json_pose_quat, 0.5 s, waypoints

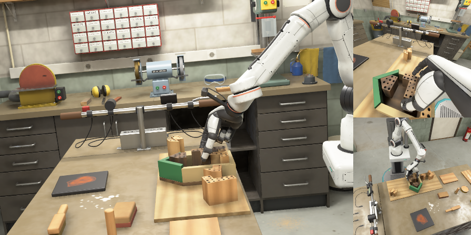R 607 148 99, 45 7 -89, 15 -99 0, 64, tips 21 8 177, 21 125 178, 9 62 95, -14 59 83, -31 57 75. Base. Camera 432 1725 584, 16 -96 -22, -99 -14 -9
{"arm": {"position": [0.607, 0.148, 0.099], "rotation": [0.016, -0.969, -0.071, -0.235], "gripper": 0.064, "thumb": [0.021, 0.008, 0.177], "index": [0.021, 0.125, 0.178], "middle": [0.009, 0.062, 0.095], "ring": [-0.014, 0.059, 0.083], "little": [-0.031, 0.057, 0.075]}, "base": [0.000, 0.000, 0.000]}

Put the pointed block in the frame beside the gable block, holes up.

{"arm": {"position": [0.589, 0.193, 0.137], "rotation": [0.015, -0.969, -0.068, -0.235], "gripper": 0.049, "thumb": [0.021, 0.020, 0.177], "index": [0.021, 0.114, 0.178], "middle": [0.009, 0.061, 0.105], "ring": [-0.014, 0.057, 0.094], "little": [-0.030, 0.056, 0.085]}}
